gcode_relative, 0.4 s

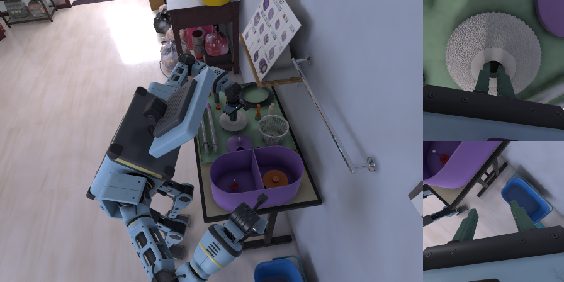R 524 -257 967, 12 35 -93, 95 -32 0, 60. L 385 447 758, -1 0 -100, -66 -75 0, 14. Base. Camera 511 -683 1959, -15 62 -77, 99 14 -7

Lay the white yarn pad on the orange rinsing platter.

T2 G91 G1 X18.8 Y-46.6 Z67.4 A-0.4 B-2.6 C-0.4 S22.0
